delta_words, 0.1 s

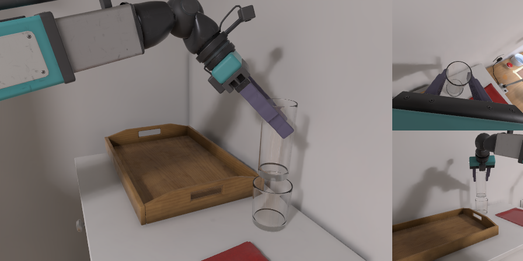R 164 175 549, 69 71 -10, -14 0 -99, 63. Camera 395, 0 33 95, 100 0 0

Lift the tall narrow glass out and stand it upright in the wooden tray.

R up 4 tipaway 0 close 10
